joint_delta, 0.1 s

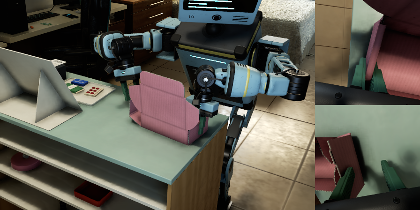R joints 122 50 -73 111 96 -84 67, 520 -176 71, 12 33 -94, -9 -94 -34, 52. L joints 131 33 -89 99 89 -91 61, 551 135 31, 10 0 -100, -10 -99 -1, 9. Torso joints 258. Base. Camera 1686 597 726, -78 -44 -44, -50 86 3

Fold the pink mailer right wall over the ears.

R515464498487507513526510 L496493495490503496497491 B500500500
